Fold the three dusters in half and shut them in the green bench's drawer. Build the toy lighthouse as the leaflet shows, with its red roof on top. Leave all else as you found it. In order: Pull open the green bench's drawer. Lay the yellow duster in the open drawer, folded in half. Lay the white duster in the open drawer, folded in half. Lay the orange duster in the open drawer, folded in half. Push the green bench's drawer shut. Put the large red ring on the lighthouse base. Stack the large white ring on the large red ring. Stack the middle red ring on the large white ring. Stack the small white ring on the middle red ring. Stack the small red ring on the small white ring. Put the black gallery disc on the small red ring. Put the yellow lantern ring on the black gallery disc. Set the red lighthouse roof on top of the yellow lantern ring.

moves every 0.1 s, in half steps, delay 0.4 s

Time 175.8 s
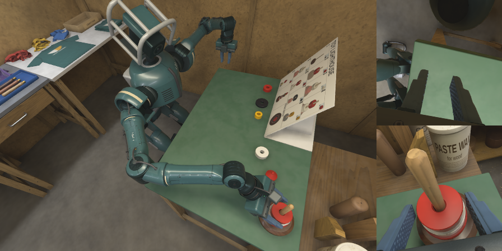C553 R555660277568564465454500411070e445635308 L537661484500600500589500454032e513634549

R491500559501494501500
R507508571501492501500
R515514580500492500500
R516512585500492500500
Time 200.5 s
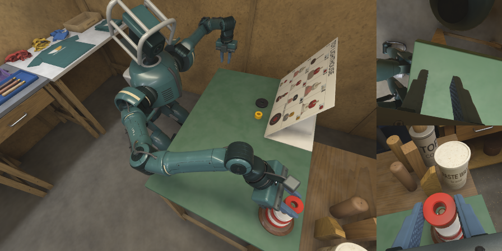C553 R557634276568564465454500411042e451626311 L537661484500600500589500454032e513634549

R500540500
R500538500
R500536500
R500528500
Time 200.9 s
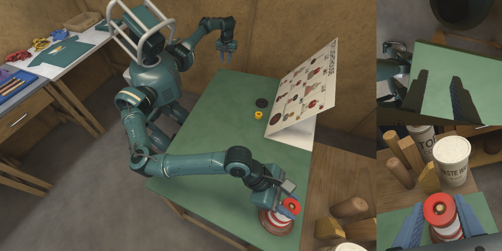C553 R557638276568564465454500411042e450628310 L537661484500600500589500454032e513634549

R500520500
R500514500
R500508500
R500508500
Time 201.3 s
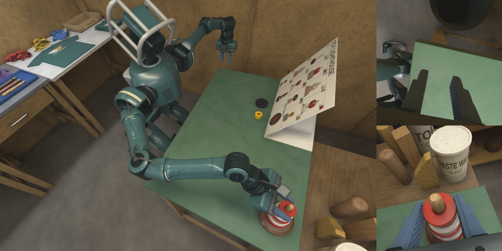C553 R557647276568564465454500411042e448632309 L537661484500600500589500454032e513634549

hold
hold
R500508500501500501514
R500506500
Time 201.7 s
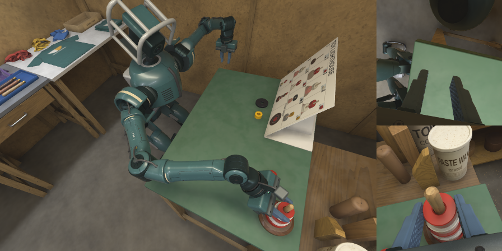C553 R557650276568564465454500411042e447633309 L537661484500600500589500454032e513634549

hold
hold
R500498500
hold
hold
